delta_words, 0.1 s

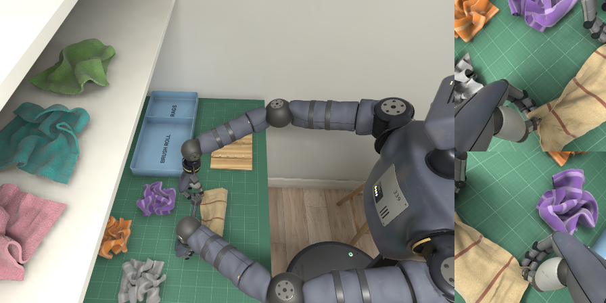R -101 1040 633, 51 86 -3, -85 50 -19, 0, tips 15 41 123, 23 56 124, 7 55 124, -11 42 58, -22 41 52. L -89 1040 430, 51 86 3, 84 -50 -19, 1, tips 16 -40 123, 24 -57 125, 6 -56 124, -10 -42 58, -22 -42 52. Base. Camera 1840, 0 78 63, 100 0 0

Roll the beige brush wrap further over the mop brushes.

R right 1 up 2 away 1 open 2t500496501i500502501m500503501r500499504l501499504 L right 1 up 2 near 1 close 1t500496499i499502499m500502499r500500502l501500501 B500500500
